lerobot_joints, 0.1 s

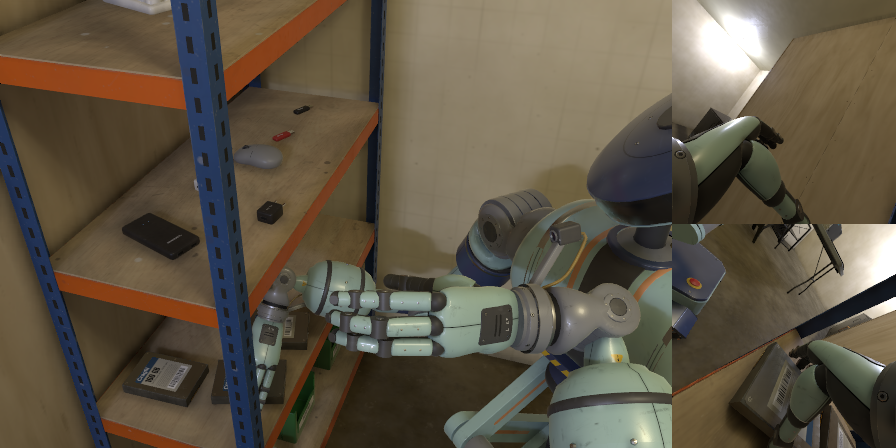R joints 1 27 31 94 -121 88 89, 444 -483 17, 29 -18 -94, 46 89 -3, 96, tips 5 -7 123, 23 125 114, 1 108 127, -17 107 122. L joints 86 28 -45 137 22 -92 123, 468 15 636, 59 -79 -16, -77 -49 -41, 96, tips 15 12 123, 21 -106 124, 4 -106 125, -13 -107 122. Torso joints 128. Camera 706 427 1037, -36 -74 -56, -90 44 -1
{"right_j1.pos": 1.1, "right_j2.pos": 26.8, "right_j3.pos": 30.6, "right_j4.pos": 93.9, "right_j5.pos": -121.4, "right_j6.pos": 87.5, "right_j7.pos": 88.7, "right_grip.pos": 100, "right_thumb_x.pos": 4.5, "right_thumb_y.pos": -6.5, "right_thumb_z.pos": 123.3, "right_index_x.pos": 23.3, "right_index_y.pos": 125.2, "right_index_z.pos": 114.2, "right_middle_x.pos": 1.1, "right_middle_y.pos": 107.5, "right_middle_z.pos": 126.9, "right_ring_x.pos": -17.2, "right_ring_y.pos": 106.9, "right_ring_z.pos": 121.6, "left_j1.pos": 85.6, "left_j2.pos": 27.8, "left_j3.pos": -45.3, "left_j4.pos": 137.0, "left_j5.pos": 21.6, "left_j6.pos": -92.1, "left_j7.pos": 123.3, "left_grip.pos": 100, "left_thumb_x.pos": 15.0, "left_thumb_y.pos": 12.0, "left_thumb_z.pos": 123.1, "left_index_x.pos": 21.1, "left_index_y.pos": -105.6, "left_index_z.pos": 124.2, "left_middle_x.pos": 4.0, "left_middle_y.pos": -106.2, "left_middle_z.pos": 125.3, "left_ring_x.pos": -12.6, "left_ring_y.pos": -106.9, "left_ring_z.pos": 121.5, "t1.pos": 128.3}

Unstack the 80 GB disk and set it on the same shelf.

{"right_j1.pos": 1.1, "right_j2.pos": 26.8, "right_j3.pos": 30.5, "right_j4.pos": 94.0, "right_j5.pos": -121.5, "right_j6.pos": 87.6, "right_j7.pos": 88.8, "right_grip.pos": 100, "right_thumb_x.pos": 19.4, "right_thumb_y.pos": -28.7, "right_thumb_z.pos": 115.4, "right_index_x.pos": 23.4, "right_index_y.pos": 127.0, "right_index_z.pos": 113.6, "right_middle_x.pos": 1.1, "right_middle_y.pos": 123.1, "right_middle_z.pos": 121.8, "right_ring_x.pos": -20.7, "right_ring_y.pos": 121.4, "right_ring_z.pos": 115.5, "left_j1.pos": 85.6, "left_j2.pos": 27.8, "left_j3.pos": -45.3, "left_j4.pos": 137.0, "left_j5.pos": 21.6, "left_j6.pos": -92.1, "left_j7.pos": 123.3, "left_grip.pos": 100, "left_thumb_x.pos": 15.0, "left_thumb_y.pos": 11.9, "left_thumb_z.pos": 123.1, "left_index_x.pos": 21.1, "left_index_y.pos": -105.6, "left_index_z.pos": 124.2, "left_middle_x.pos": 4.0, "left_middle_y.pos": -106.2, "left_middle_z.pos": 125.3, "left_ring_x.pos": -12.6, "left_ring_y.pos": -106.9, "left_ring_z.pos": 121.5, "t1.pos": 128.3}
